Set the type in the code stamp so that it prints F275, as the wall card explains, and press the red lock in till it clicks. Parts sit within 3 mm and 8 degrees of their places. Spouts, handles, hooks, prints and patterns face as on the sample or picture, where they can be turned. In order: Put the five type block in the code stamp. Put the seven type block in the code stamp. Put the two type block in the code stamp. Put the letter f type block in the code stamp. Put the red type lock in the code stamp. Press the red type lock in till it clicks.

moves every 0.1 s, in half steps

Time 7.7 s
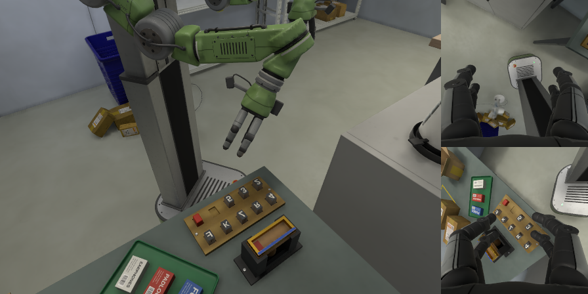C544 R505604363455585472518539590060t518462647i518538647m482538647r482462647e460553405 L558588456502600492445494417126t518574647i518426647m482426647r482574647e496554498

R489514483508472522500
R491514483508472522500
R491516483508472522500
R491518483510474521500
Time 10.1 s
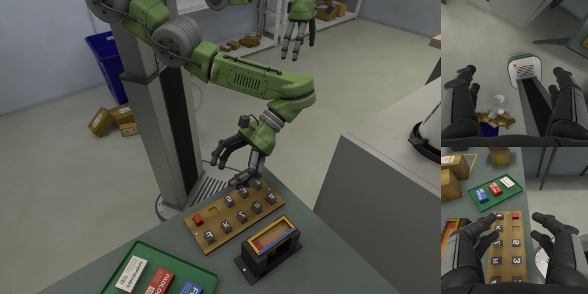C544 R499618350434562457445500583060t518462647i518538647m482538647r482462647e470557402 L559588456502600492445494417126t518574647i518426647m482426647r482574647e496554498

hold
R498514502t500505500i500495500m500495500r500505500
R496530502
R496546502t500505500i500495500m500495500r500505500
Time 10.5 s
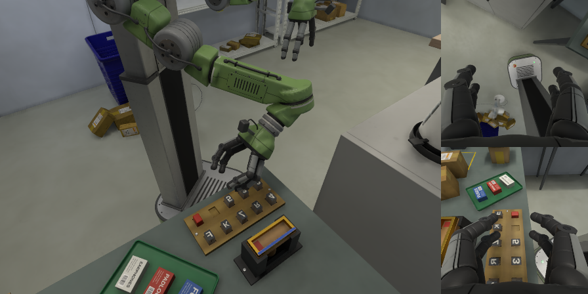C544 R498622350434561457445500583053t518466647i518534647m482534647r482466647e471558401 L559588456502600492445494417126t518574647i518426647m482426647r482574647e496554498

R496556500t500503499i500495499m500495499r500505499
R496562502500498498500t500511498i500485497m500485497r500515497
R496560502t500504499i500495499m500495499r500505499
R496546502t500499500i500502500m500502500r500498500
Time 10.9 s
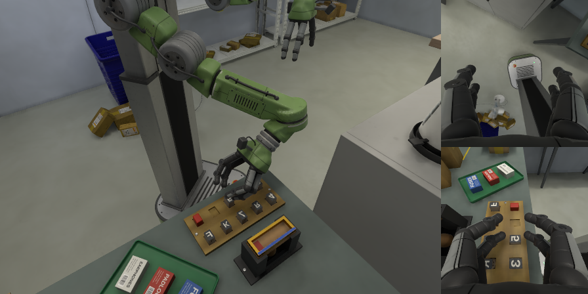C544 R498634350434561456444500583035t518473646i518525645m482525645r482475645e472565401 L559588456502600492445494417126t518574647i518426647m482426647r482574647e496554498

R498530502t500495501
R498514500t500497501i500505501m500505501r500495501
R498504500
hold
hold
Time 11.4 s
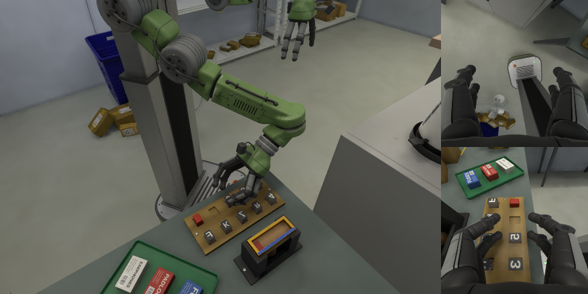C544 R498638350435562456444500583047t518469647i518531647m482531647r482469647e473567401 L559588456502600492445494417126t518574647i518426647m482426647r482574647e496554498

R498514502t500505500i500495500m500495500r500505500
R498528502
R498526502t500505500i500495500m500495500r500505500
R498516502t500503499i500496499m500496499r500504499
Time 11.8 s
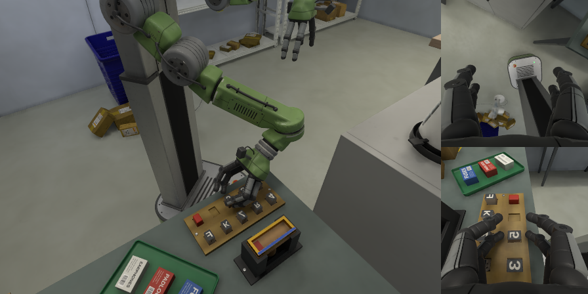C544 R498642350435561456444500583039t518473647i518528647m482528647r482472647e474569400 L559588456502600492445494417126t518574647i518426647m482426647r482574647e496554498

R498508502t500510497i500486496m500486496r500514496
Rt500502499i500497499m500497499r500503499
Rt500506499i500491498m500491498r500509498
Rt500495502i500506502m500506502r500494502
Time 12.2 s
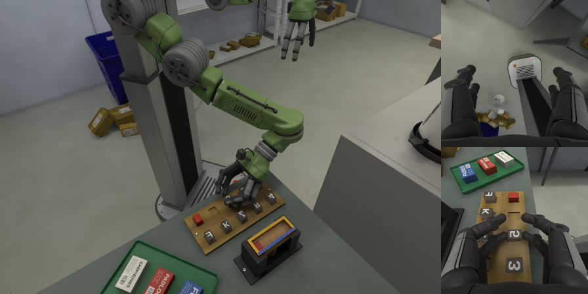C544 R498644351435562456444500583025t518479645i518520645m482521645r482479645e474569400 L559588456502600492445494417126t518574647i518426647m482426647r482574647e496554498

Rt500499502i500502502m500504502r500496502
Rt500502501i500500502
Rm500501501r500499501
Rt500502499i500497499m500496499r500504499
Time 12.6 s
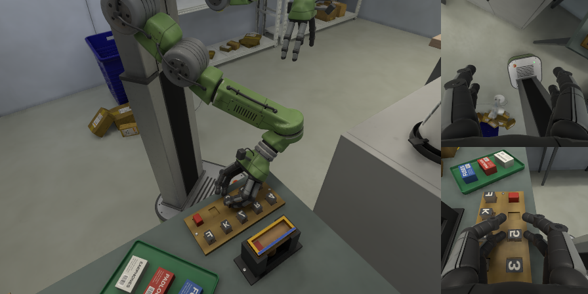C544 R498644351435562456444500583024t518480646i518520647m482524647r482476647e474569400 L559588456502600492445494417126t518574647i518426647m482426647r482574647e496554498

Rt500505498i500492497m500489497r500511497
Rt500501500i500499500m500495500r500505500
Rt500501500i500498500m500498500r500502500
Rt500503499i500495499m500494498r500506498
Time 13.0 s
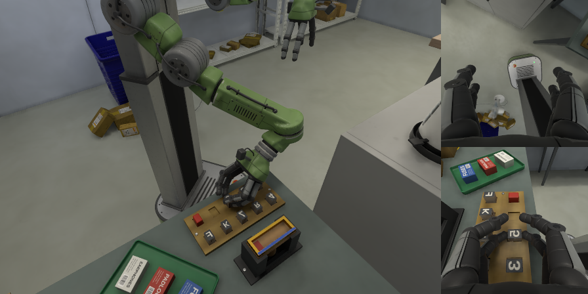C544 R498644351435562456444500583018t518483646i518516646m482520646r482480646e474569400 L559588456502600492445494417126t518574647i518426647m482426647r482574647e496554498

R498498500t500507498i500489497m500489496r500511496
R498492500i500490497
R500482500i500494498
R502464498498500500500t500494502i500510503m500499501r500501501
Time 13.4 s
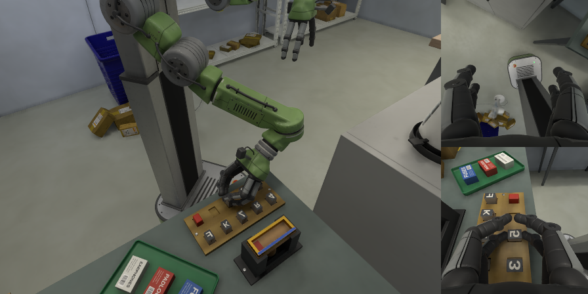C544 R498642350435562456444500583002t518489644i518507643m482519646r482481646e474569401 L559588456502600492445494417126t518574647i518426647m482426647r482574647e496554498

R504444494t500493503
R513428485496500496500
R524418474492500495500m500497500r500503500
R537420463492500495500t500499500
